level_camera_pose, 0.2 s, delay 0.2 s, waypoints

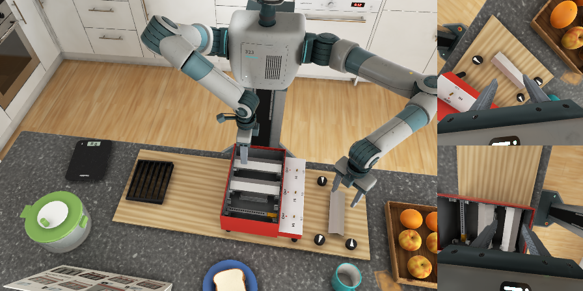R 45 1065 783, 0 100 0, 18 0 98, 72. L 391 1127 622, 0 100 1, 65 0 -76, 72. Base. Camera 2193, -4 79 61, 100 5 0
R511766446500600500518500598072 L598782405500600501565500424072 B500500500

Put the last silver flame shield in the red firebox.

R482762446501600501519499598072 L598793405500600500596500473072 B501500500
